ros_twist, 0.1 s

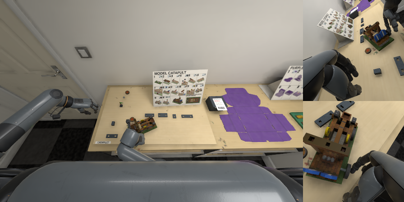R 290 119 64, 5 54 -84, 15 -84 -53, 31, tips 17 14 124, 26 79 125, 6 44 75, -13 40 66. L 434 390 183, 0 0 -100, -42 91 0, 18, tips 17 -29 124, 25 -64 124, 6 -64 125, -13 -40 66. Base. Head 0 56. Camera 121 0 774, 56 0 -83, 0 -100 0

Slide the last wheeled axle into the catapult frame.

right_twist: {linear: {x: 0.013, y: 0.020, z: 0.008}, angular: {x: 0.00, y: 0.00, z: 0.00}}
right_gripper: {position: 0.031}
right_thumb: {thumb_x: 0.000, thumb_y: 0.000, thumb_z: 0.000}
right_index: {index_x: 0.000, index_y: 0.000, index_z: 0.000}
right_middle: {middle_x: 0.000, middle_y: 0.000, middle_z: 0.000}
right_ring: {ring_x: 0.000, ring_y: 0.000, ring_z: 0.000}
left_twist: {linear: {x: 0.000, y: 0.000, z: 0.000}, angular: {x: 0.00, y: 0.00, z: 0.00}}
left_gripper: {position: 0.018}
left_thumb: {thumb_x: 0.000, thumb_y: 0.000, thumb_z: 0.000}
left_index: {index_x: 0.000, index_y: 0.000, index_z: 0.000}
left_middle: {middle_x: 0.000, middle_y: 0.000, middle_z: 0.000}
left_ring: {ring_x: 0.000, ring_y: 0.000, ring_z: 0.000}
cmd_vel: {linear: {x: 0.000, y: 0.000}, angular: {z: 0.00}}
head: {pan: 0.00, tilt: 0.00}
